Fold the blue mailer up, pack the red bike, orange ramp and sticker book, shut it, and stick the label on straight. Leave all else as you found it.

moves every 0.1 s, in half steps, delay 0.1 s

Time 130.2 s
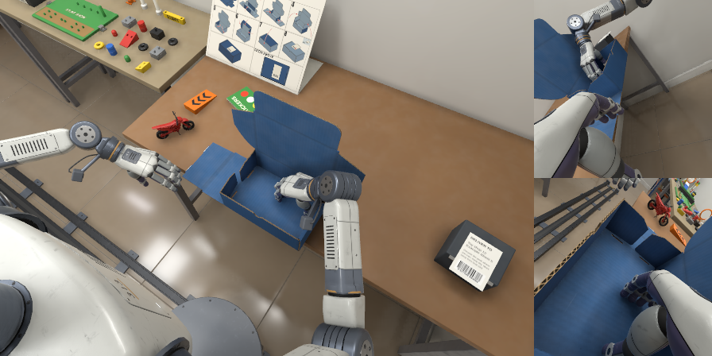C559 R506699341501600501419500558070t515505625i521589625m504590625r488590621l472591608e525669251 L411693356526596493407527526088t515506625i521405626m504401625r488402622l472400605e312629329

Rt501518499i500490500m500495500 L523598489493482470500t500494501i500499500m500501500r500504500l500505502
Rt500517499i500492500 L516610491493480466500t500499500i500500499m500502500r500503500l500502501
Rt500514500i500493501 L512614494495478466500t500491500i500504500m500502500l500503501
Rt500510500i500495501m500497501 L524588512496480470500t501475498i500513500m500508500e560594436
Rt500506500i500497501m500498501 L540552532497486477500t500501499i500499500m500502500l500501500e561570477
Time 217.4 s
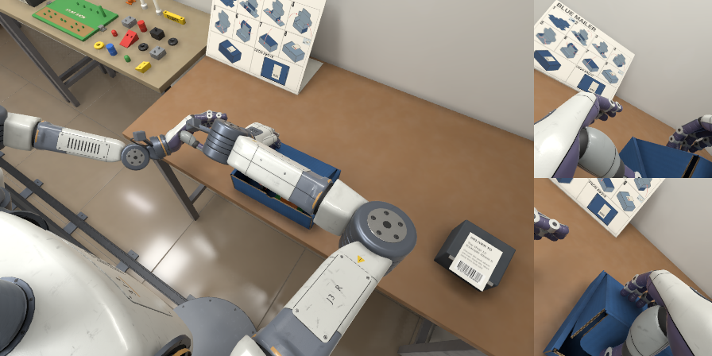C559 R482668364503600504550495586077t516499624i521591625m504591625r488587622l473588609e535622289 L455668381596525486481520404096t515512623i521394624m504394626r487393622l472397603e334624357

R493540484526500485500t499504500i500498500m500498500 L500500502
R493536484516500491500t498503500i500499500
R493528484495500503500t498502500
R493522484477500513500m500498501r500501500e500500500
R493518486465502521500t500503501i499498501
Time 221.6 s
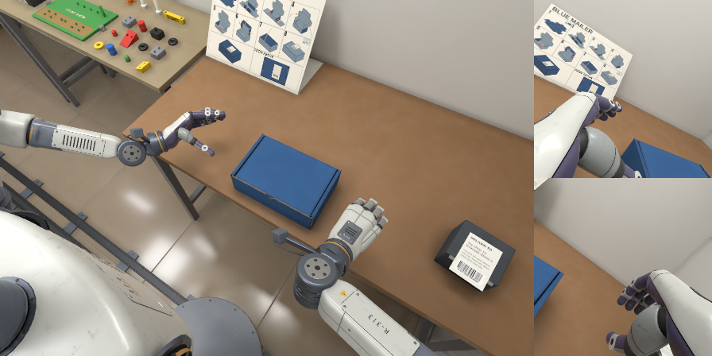C559 R542665314539583540552445565039t515520624i521574625m504574625r488575622l473577609e560615215 L454667382595527485479521404096t515512623i521394624m504394626r488393622l472397603e333622357

R593522433518506486500e475476419
R593526433518506486500
R593524435518506486500
R593526433518506486500
R593526435520506486500
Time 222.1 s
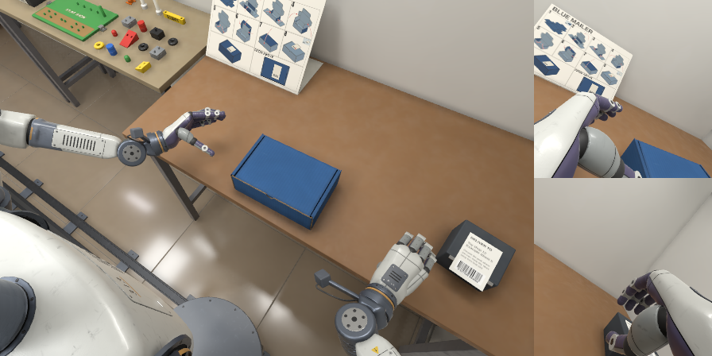C559 R565670298551571550547429553039t515520624i521574625m504574625r488575622l473577609e554610194 L454667382595527486479521404096t515512623i521394624m504394626r488393622l472397603e333622357

R593526435520506486500
R592526437518506486500
R580520446515504487500
R561516456512504491500
R534510475
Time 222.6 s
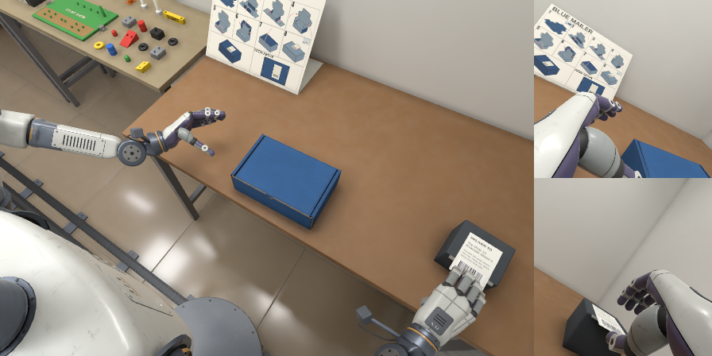C559 R587676283560556557540417540039t515520624i521574625m504574625r488575622l473577609e552609190 L454667382595527485479521404096t515512623i521394624m504394626r487393622l472397603e333622357

hold
hold
hold
hold
L507500497502504502500
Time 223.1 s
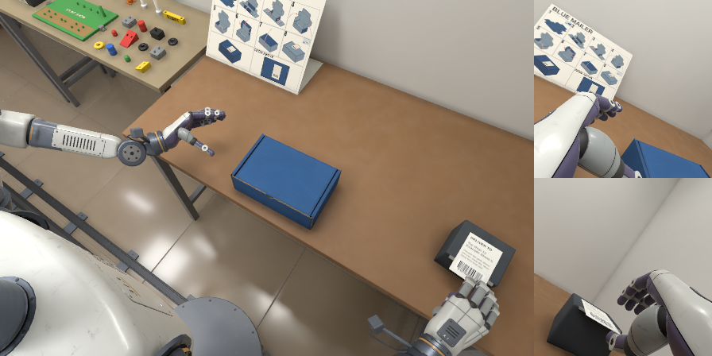C559 R592677280562553558538415537039t515520624i521574625m504574625r488575622l473577609e552610190 L454667382595527486479521404096t515512623i521394624m504394626r488393622l472397603e333622357

L513500495505508505500
L522498493508512508500
L529498490511518513500
L538498486517524516500e516506510
L543498483522528519500e518510510
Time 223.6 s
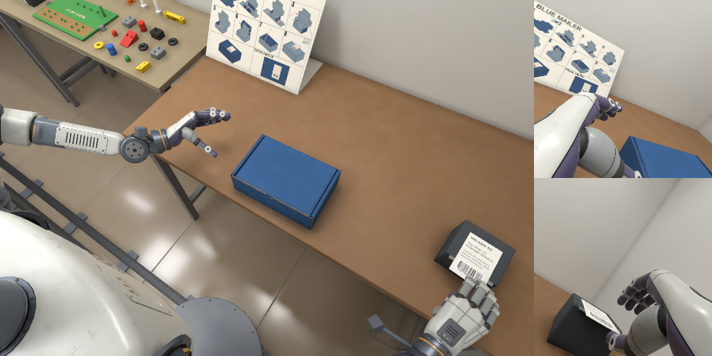C559 R592677280562553558538415537039t515520624i521574625m504574625r488575622l473577609e552610190 L458667380592533480471524407096t515512623i521394624m504394626r487393622l472397603e334622358

L543498481526532522500e522512511
L543498483529536527500e526508514
L540498485532538530500e527510514
L536498488536540531500e529510515
L527498490538542533500e532514513
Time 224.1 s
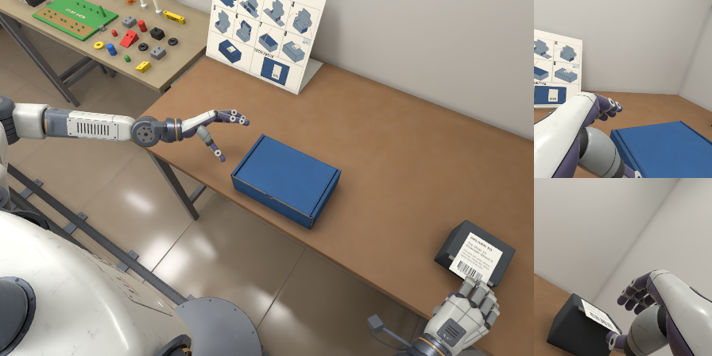C559 R592677280562553558538415537039t515520624i521574625m504574625r488575622l473577609e552610190 L467668376576556466442534426096t515512623i521394624m504394626r488393622l472397603e340625361

L519496496540540534500e534512514
L509496504539540536500e534510514
L502494511539540536500e534510514
L492492517537538535500e538508515
L485490519535536535500e534510512
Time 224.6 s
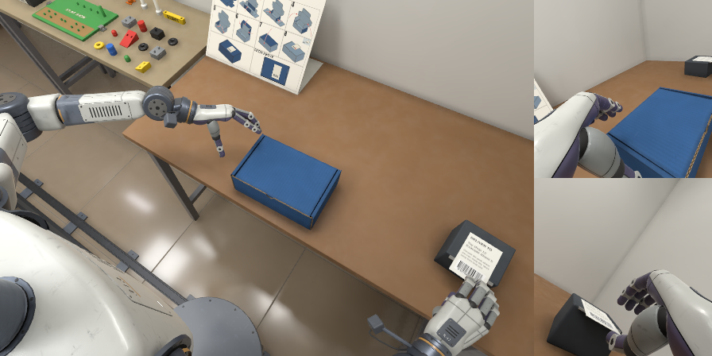C559 R592677280562553558539415537039t515520624i521574625m504574625r488575622l473577609e552609190 L470668375543584468413531463096t515512623i521394624m504394626r488393622l472397603e348628365

L478486524531534534500e534508512
L474484525528532531500e533508509
L470480526526530530500e531508509
L468480525522526528500e529508507
L468480523519522527500e527506506
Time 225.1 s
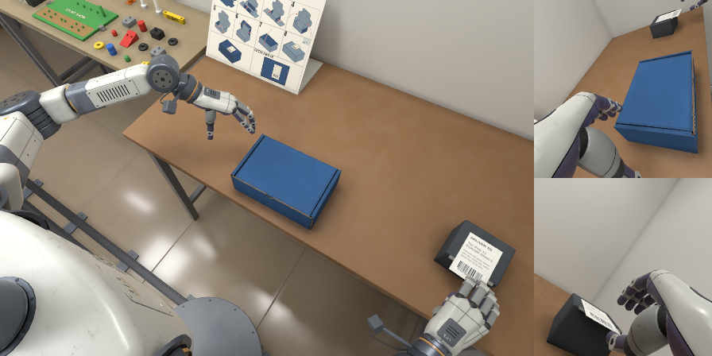C559 R592677280562553558539415537039t515520624i521574625m504574625r488575622l473577609e552609190 L464665381512598485401511495096t515512623i521394624m504394626r488393622l472397603e356630367

L468480522513520523500e523504505
L472482516512516519500e519500506
L477486513509514516500e516504504
L484490509506510512500e512502503
L488492506503506507500e508502502
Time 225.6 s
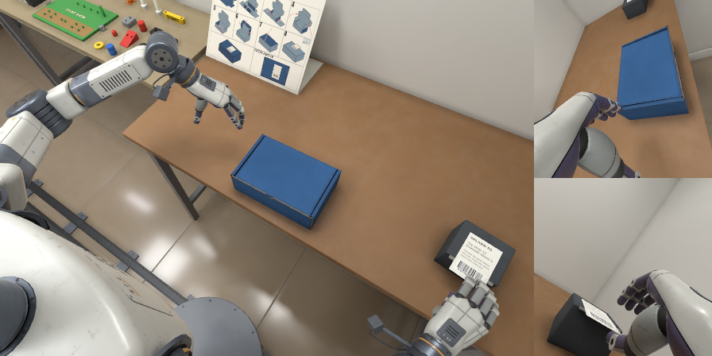C559 R592677280562553558539415537039t515520624i521574625m504574625r488575622l473577609e552610190 L456661387492600496401493511096t515512623i521394624m504394626r488393622l472397603e361631368

hold
hold
hold
R509508504t500505500i500496500m500496500r500495500l500495500
R518518510
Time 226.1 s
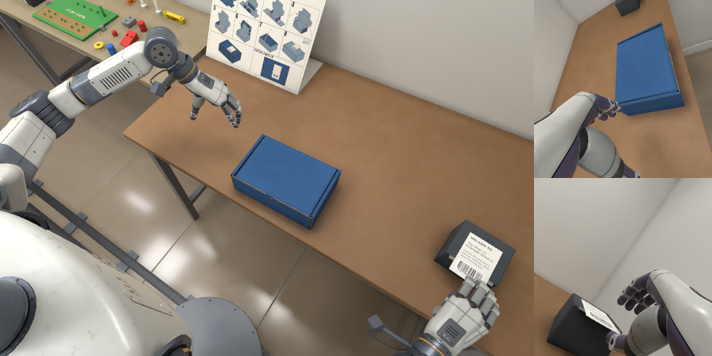C559 R592677280562553558538415537039t515520624i521574625m504574625r488575622l473577609e552610190 L454660387489599498401490514096t515512623i521394624m504394626r488393622l472397603e362631369

R527528518500502500500i500496500m500496500r500495500l500495500
R530530521t500504500i500496500m500496500r500495500l500495500
R532526524t500503500i500496500m500496500r500495500l500495500
R530518523t500504500i500496500m500496500r500495500l500495500
R523508524t500504500i500496500m500496500r500495500l500495500 L500500500
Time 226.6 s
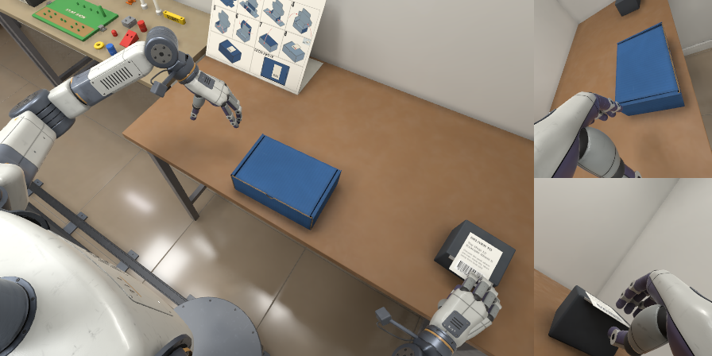C559 R599683284562553557539415536026t515527624i521567625m504567625r488566622l473569609e554614196 L454660387489599498401490514096t515512623i521394624m504394626r488393622l472397603e362631369

R518502520t499504500i500496500m500496500r500495500l500495500e509504525
R511498515t499504500i500496500m500496500r500495500l500495500e507498516
Rt500504500i500496500m500495500r500495500l500495500e503500507
Rt500504500i500496500m500495500r500495500l500495500
Rt500504500i500496500m500495500r500495500l500495500
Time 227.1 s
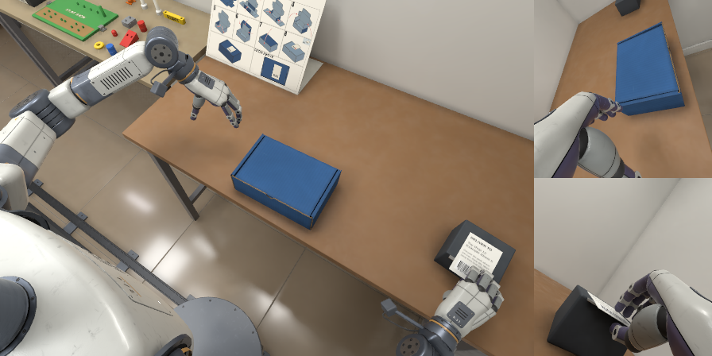C559 R602683288563553557539415536014t515532624i521561625m504561625r488559622l472561609e556615200 L454660387489599498401490514096t515512623i521394624m504394626r488393622l472397603e362631369

Rt500504500i500495500m500495500r500495500l500495500
Rt500504500i500495500m500495500r500495500l500495500
Rt500504500i500495500m500495500r500496500l500496500
Rt500505500i500495500m500495500
Rt500506500i500497500m500500499r500499499
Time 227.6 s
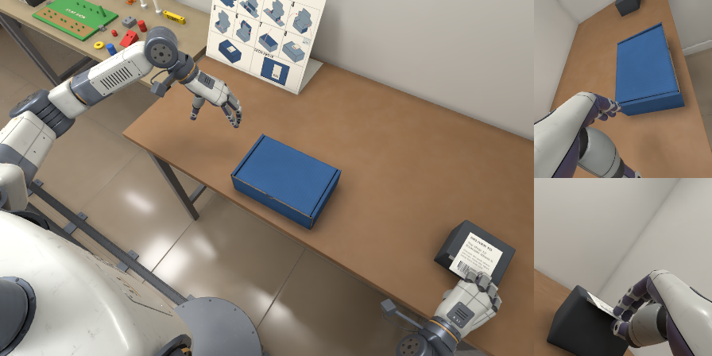C559 R602683288563553557539415536004t515536625i521555626m504555626r487552622l472554609e556616200 L454660387489599498401490514096t515512623i521394624m504394626r488393622l472397603e362631369

Rt501506498i500497499m500498499r500498499l500498500
Rt501511496i500495498m500496498r500497499l500498500
R500500500t502514494i499492496m500494498
R494490492r501497499
R487478485t501513495i499491496m500494497r501496498l500498500
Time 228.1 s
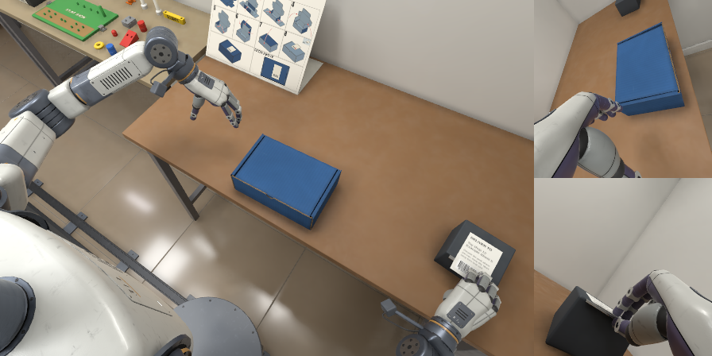C559 R602682288563553557538415536000t515540624i521554625m504554626r487552622l472551609e556615200 L454660387489599498401490514096t515512623i521394624m504394626r488393622l472397603e362631369

R476456472500500500500t501512496i500493498
R469434466i500492497r500498499
R458418468
R451418483
R432436511500498498500
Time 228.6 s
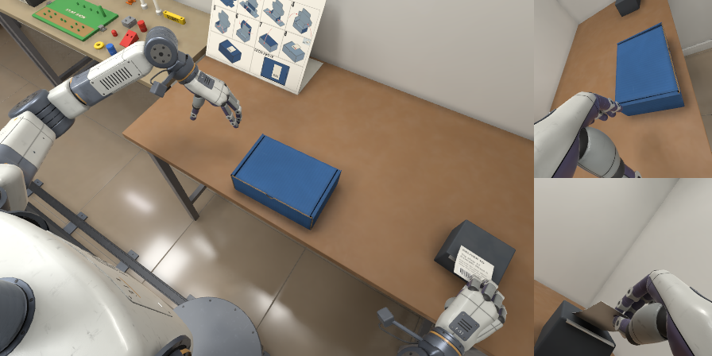C559 R595669281563553557539415536000t515542623i521553625m503553625r488549620l472550609e552608189 L454660387490599498401490514096t515512623i521394624m504394626r488393622l472397603e362631369

R415456538501496496500
R405474558501494496500t500508497
R405482567501494496500t500505498i499495498m501497499
R402486568
R402486568501496496500t500506498
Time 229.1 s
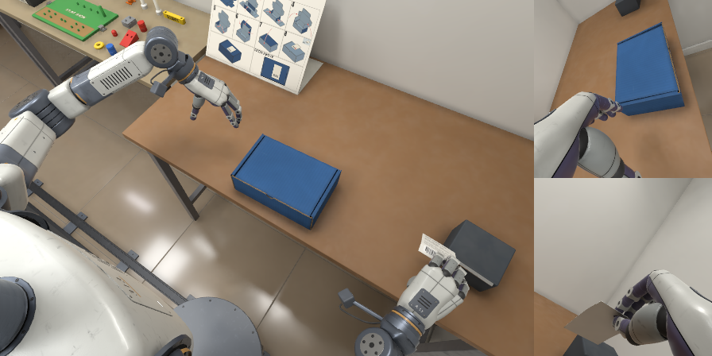C559 R571660294562551559535414537000t515541624i521553625m504552625r488549621l472550609e553609191 L454660387489599498401490514096t515512623i521394624m504394626r488393622l472397603e362631369

R401484568501496496500e528542576
R402484568501494496500e524546585
R402484570501494496500e521548595
R402488570501494496500e515554604
R404490572e509558613
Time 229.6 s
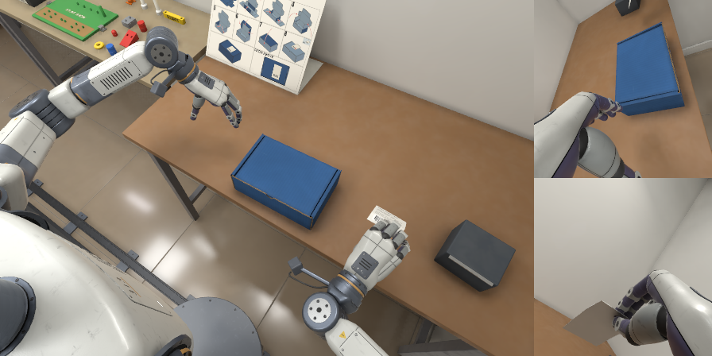C559 R550656309562549562531413538000t515541624i520553625m504552625r488549621l472550609e557618207 L454660387489599498401490514096t515512623i521394624m504394626r488393622l472397603e362631369

R406494573500496498500e498560618
R407500577501496496500e486562624
R408504580501496496500e476558626
R410506580501496496500
R412506582500496498500e454566602
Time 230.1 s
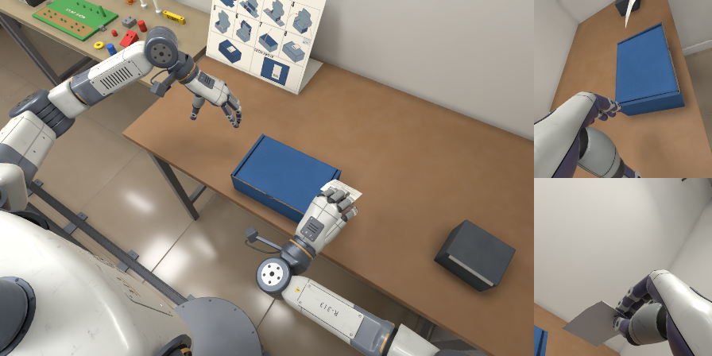C559 R527655327561547564527412538000t515541624i520553625m504552625r488549621l472550609e556632236 L454660387489599498401490514096t515512623i521394624m504394626r488393622l472397603e362631369

R412508582500496498500e441578587
R412508581500496498500e433576579
R415506577503496497500t499508497e431560577
R420506574503496497500t499509497i500494498m500496498e428556566
R435506559500496498500t499508497e440542548
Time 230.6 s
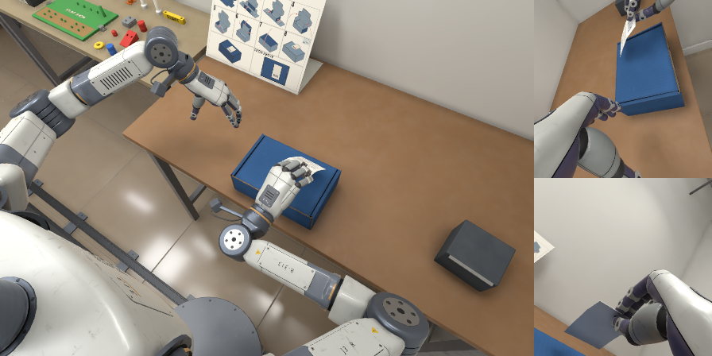C559 R506657347561545566524411538000t515541624i520552625m504552625r488549621l472550609e542649258 L454660387489599498401490514096t515512623i521394624m504394626r488393622l472397603e362631369

R454504541t500509497
R477502521t500511496i500493497
Rt499506498i500496499m500497499
hold
hold
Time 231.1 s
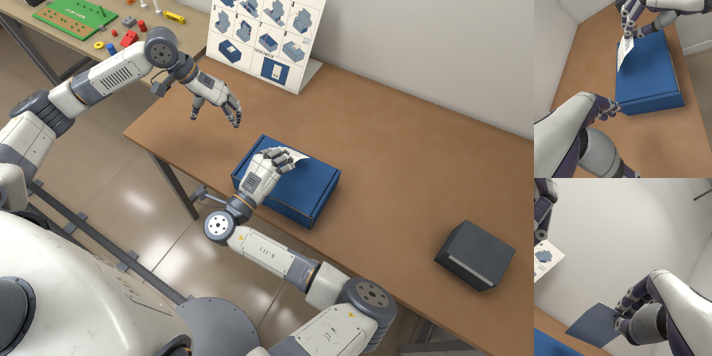C559 R498658354560544567523411539000t515541624i521552625m504552625r488549621l472550609e533655266 L454660387489599498401490514096t515512623i521394624m504394626r488393622l472397603e362631369

hold
R502504500503498503500 L523504491
R506510501505496507500 L546506480
R510514502506494510500 L571510469
R512514503506494510500 L577510466
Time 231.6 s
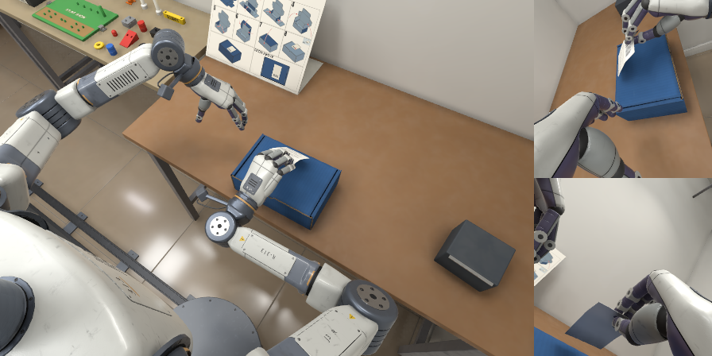C559 R498659354557545569525411537000t515541624i521552625m504552625r488549621l472550609e533655265 L460661385490599498401490514096t515512623i521394624m504394626r488393622l472397603e365632369

R510514502506494508500 L573510467500498500500
R508512502505494507500 L562506471
R504508501503496505500 L537504482
hold
hold
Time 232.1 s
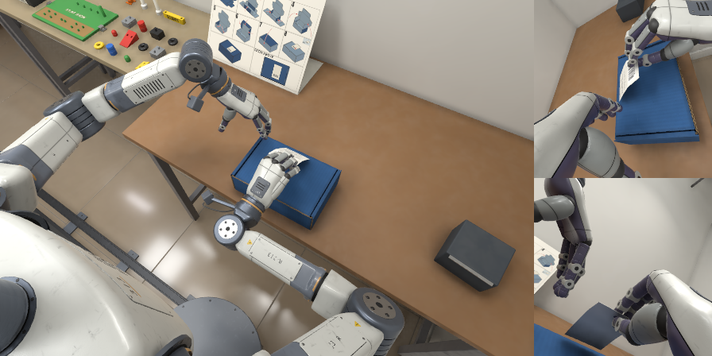C559 R500662355552545573529411535000t515541624i521552625m504552625r488549621l472550609e535655262 L474662378489599498401490513096t515512623i521394624m504394626r488393622l472397603e379634370

hold
hold
R498512498502498502500 L515506489
R497522493 L529512480
R495530487e498508491 L539518472
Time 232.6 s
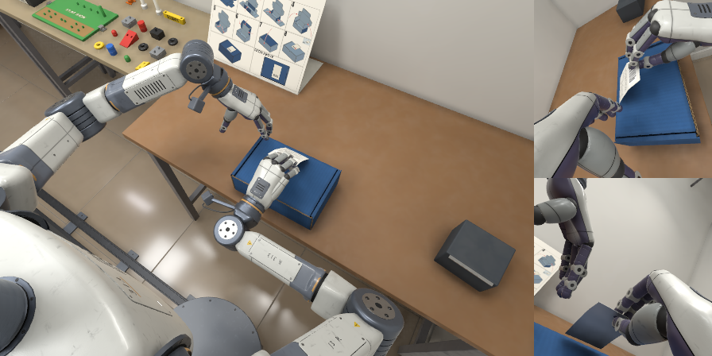C559 R500663355551545573529411534000t515541624i521552625m504552625r488549621l472550609e535656261 L475663377490599498401490513096t515512623i521394624m504394626r488393622l472397603e379635370

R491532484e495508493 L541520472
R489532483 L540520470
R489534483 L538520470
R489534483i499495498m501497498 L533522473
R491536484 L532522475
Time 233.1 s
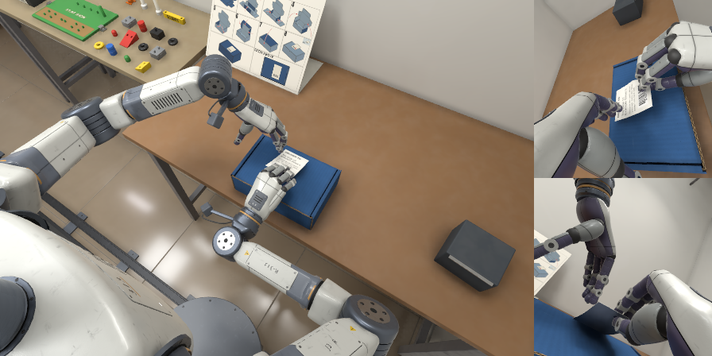C559 R497672351551545574529411534000t515541624i521552625m504552625r488549621l472550609e533659258 L486668370489599497401490513096t515512623i521394624m504394626r488393622l472397603e389638368

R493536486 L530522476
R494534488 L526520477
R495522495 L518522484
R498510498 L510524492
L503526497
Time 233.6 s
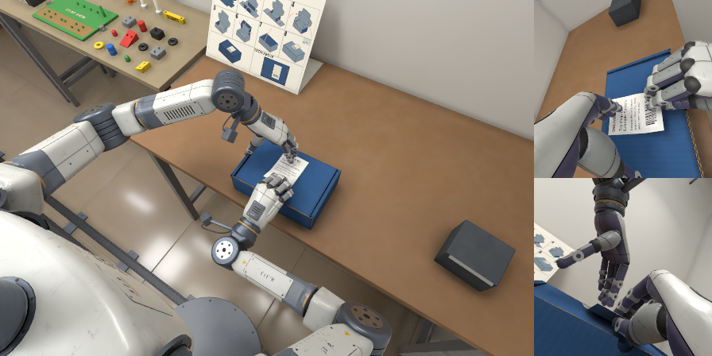C559 R496678348551545574529411534000t515541624i520552625m505552625r488549621l472550609e531662257 L491673365489599498401490513096t515512623i521394624m504394626r488393622l472397603e393640367

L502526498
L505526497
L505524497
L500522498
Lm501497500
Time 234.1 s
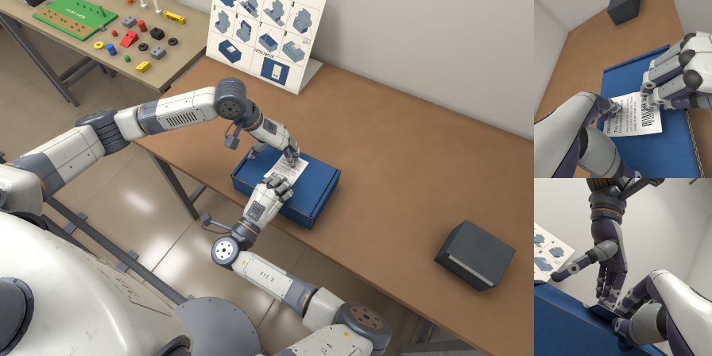C559 R496678348551545574529411534000t515540624i520552625m505552625r488549621l472550609e531662256 L492677365491600498401492513096t515512623i521394624m503397625r488393622l472397603e393643365

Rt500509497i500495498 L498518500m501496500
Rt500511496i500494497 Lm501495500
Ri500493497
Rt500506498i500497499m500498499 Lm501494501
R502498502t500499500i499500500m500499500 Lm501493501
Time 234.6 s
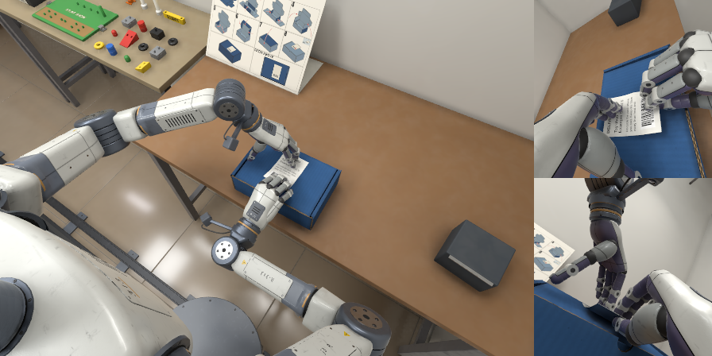C559 R496678348551545574529411534000t515541624i521552625m505552625r488549621l472550609e531662256 L492677365493600498401493513096t515512623i521394624m504397625r488393622l472397603e392643365

R502494502t500497500i499502500m500502500r500502500l500502500
R503488505t500495500i500504500m500504500r500505500l500505500e509490506 Lm501492500
R503486503t500489500i500511500m500512500r500512501l500514501 Lm501492500
R501486496t501480499i501518500m500516500r500516501l499519501 Lm501491500
R496488489t501480499m500514500r500512500l500518500
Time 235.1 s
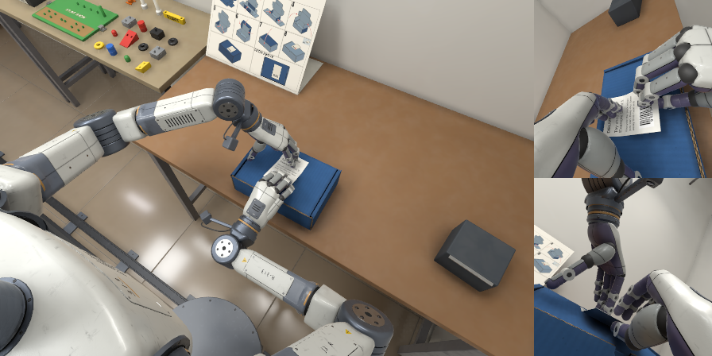C559 R497676349551545574529411534013t514532624i520559625m504560625r488557621l472558610e532661257 L492677365493600498401493513096t515512623i521394624m504396625r488393622l472397603e392643365

R490490481t501484498m500509500r500512500 Lm500494500
R481492473t501489499r500508500l501506499 L501516506
R477494466 L505512515
R471492456t500495500 L503510513m497499500
R468486452e490522471 L492510492500500508500m496503501
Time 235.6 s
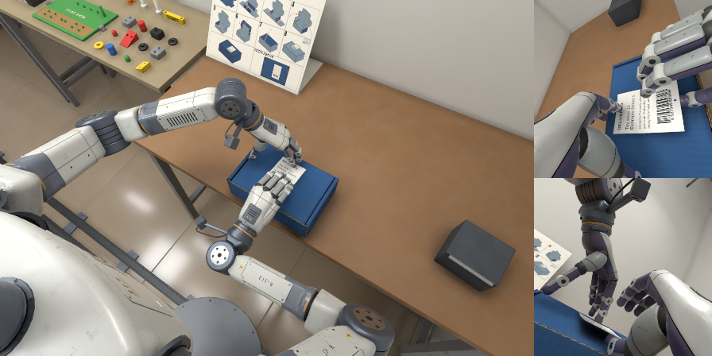C559 R494673343551545574529411534042t516515623i521572625m504572625r488572621l473574609e532661256 L493678366493600498401493514096t515512623i521394624m507386624r488393622l472397603e393643365

R490478453t499501501e501514459 L481510473m496505501
R523472452t499503501e526494448 L474510461m497507502
R559468450t499505501e553468440 L469510454m500511503
R578464446t500505501e567452429 L469510454m501512503
R592462447t500505501e572436420 L469510454m502512503
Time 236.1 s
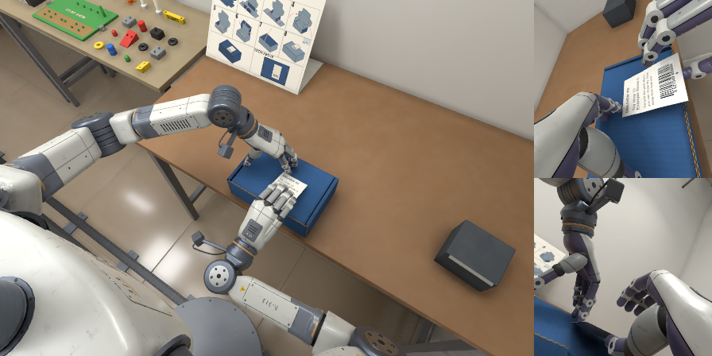C559 R497667331550545574529411535040t515516624i521572625m504572625r488572621l473574609e535661246 L489678359492600499401492513096t515512623i521394624m501387624r488393622l472397603e390644365

R599464453t500504500e569426415 L469510456m503512502
R605468460t500504500e563418412 L469512456m503511502
R611472464e556412408 L471512456
R612476468e543412409 L475500468m504508502
R609478469e532412413 L481480485
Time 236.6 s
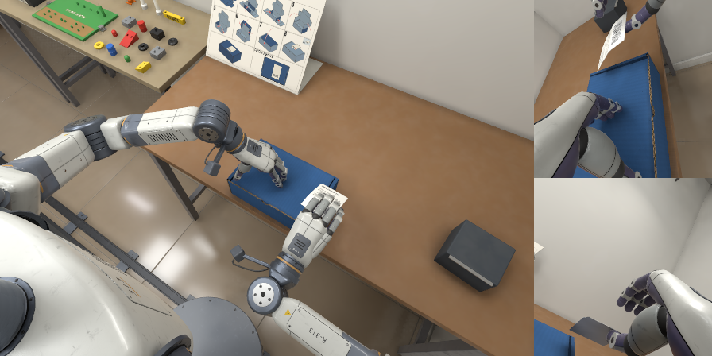C559 R522659320550545574529411535035t515522624i521572625m504572625r488572621l473574609e551643225 L483678349492600499401492513096t515512623i521394624m502395625r487393622l472397603e384646364

R594480474500500500500 L481456502m504504501
R572482481 L474436515m500497499
R544490487 L453436524m499494499e465460521
R520496494t499499500 L428446537m498494499
L409458547
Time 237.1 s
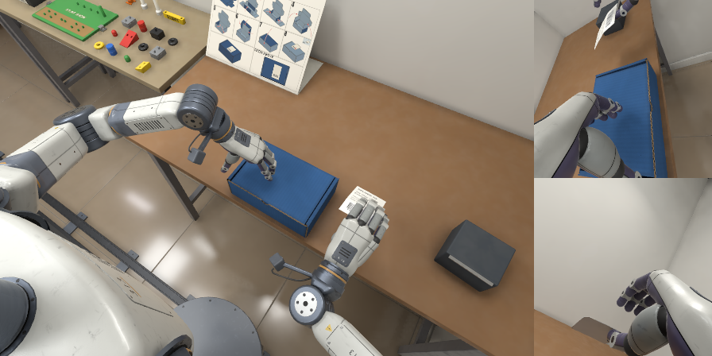C559 R540655315550545574529411535034t515522624i521572625m504572625r488572621l473574609e556627209 L475666351489599498401490513096t515512623i521394624m505396626r488393622l472397603e381641367

L403466550
Rt500499500 L405468550
R500500500 L405466548
L405466548
L409468547
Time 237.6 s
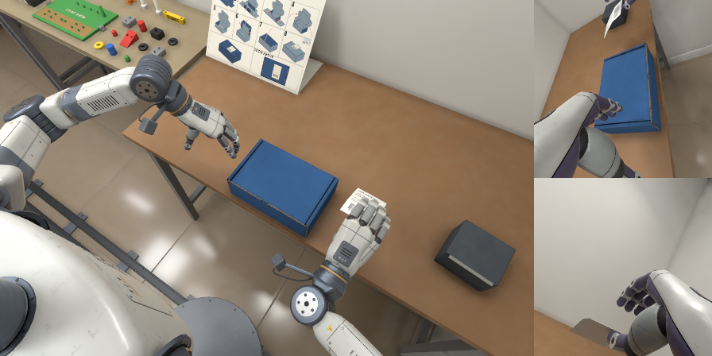C559 R540655316550545574529411535036t514521624i521572625m504572625r488572621l473574609e556627209 L452658363490599498401490513096t515512623i521394624m504394626r488393622l472397603e358633367

L423472540
L442480530
L465488519
L484496509
Rt501500500
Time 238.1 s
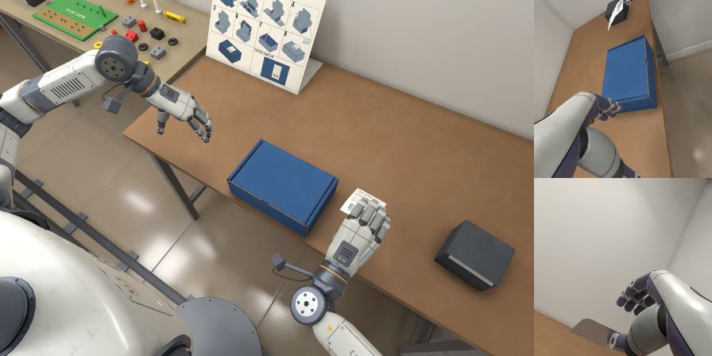C559 R540655315550545574529411535036t514521624i521572625m504572625r488572621l473574609e556627209 L437652370489599498401490513096t515512623i521394624m504394626r488393622l472397603e342626362

hold
hold
hold
hold
R481502512 L512504503500502500500
